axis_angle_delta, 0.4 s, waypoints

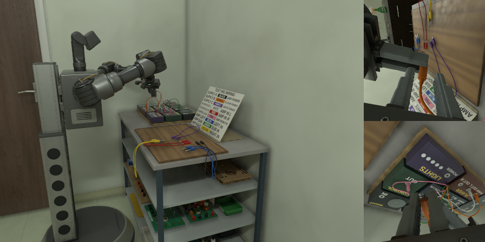R 498 176 223, 29 42 -86, -82 58 0, 12. L 504 223 237, -3 -90 -43, 29 41 -87, 28. Base. Camera 39 -1516 501, 35 90 -26, 93 -36 0

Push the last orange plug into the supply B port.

right position: 0.0 0.0 -0.1; rotation: 0.85 -0.53 0.00 2.1; gripper: 0.0
left position: 0.8 -2.1 -0.9; rotation: -0.51 -0.59 0.63 0.4
base: 0.0 0.0 0.0
